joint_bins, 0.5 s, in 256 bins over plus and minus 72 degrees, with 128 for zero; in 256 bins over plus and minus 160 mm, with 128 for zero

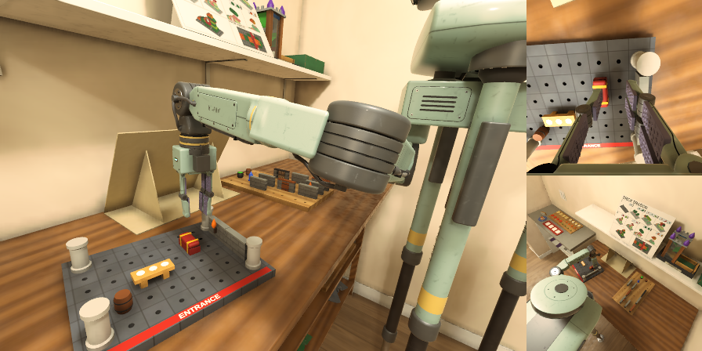R joints -87 101 80 108 77 95 3, 623 243 107, 1 0 -100, -44 -90 -1, 33. Torso joints 618. Base. Camera 254 662 355, 41 -87 -28, -90 -44 6

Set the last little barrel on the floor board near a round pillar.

147 132 126 140 122 125 111 79 128 128 128 128
